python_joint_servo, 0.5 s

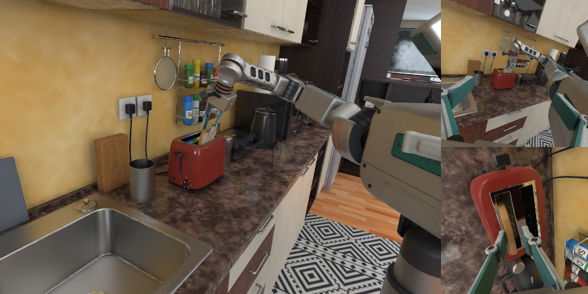R joints 146 77 -129 108 -148 130 -67, 470 -617 232, 15 -40 -90, 65 -65 40, 30. L joints 46 37 8 143 -95 84 -13, 322 125 434, 16 -98 -7, -99 -16 5, 144. Torso joints 316. Camera 711 387 518, -27 -91 -33, -96 26 7
right.servo_j([2.546, 1.352, -2.257, 1.882, -2.580, 2.264, -1.171])
right.gripper.move(0.030)
left.servo_j([0.796, 0.637, 0.133, 2.504, -1.651, 1.460, -0.222])
left.gripper.move(0.144)
torso.move(0.316)

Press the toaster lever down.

right.servo_j([2.396, 1.235, -2.110, 1.899, -2.549, 2.110, -0.858])
right.gripper.move(0.010)
